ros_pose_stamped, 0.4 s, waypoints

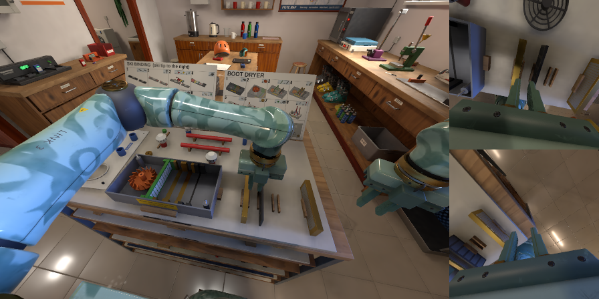R 385 -311 138, 0 0 -100, -42 -91 0, 28. L 413 -33 106, -1 1 -100, 0 -100 -1, 16. Base. Camera 157 14 492, 71 13 -70, 17 -98 0
right_pose: {position: {x: 0.3850, y: -0.3107, z: 0.1383}, orientation: {x: 0.977, y: -0.214, z: 0.001, w: 0.000}}
right_gripper: {position: 0.0278}
left_pose: {position: {x: 0.4135, y: -0.0326, z: 0.1065}, orientation: {x: -1.000, y: 0.000, z: 0.005, w: 0.007}}
left_gripper: {position: 0.0158}
base: {forward: 0.0000, left: 0.0000, turn_left: 0.000}

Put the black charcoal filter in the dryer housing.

right_pose: {position: {x: 0.3849, y: -0.3104, z: 0.1384}, orientation: {x: 0.977, y: -0.214, z: 0.001, w: 0.000}}
left_pose: {position: {x: 0.4144, y: -0.0607, z: 0.0937}, orientation: {x: -1.000, y: 0.000, z: 0.003, w: 0.003}}
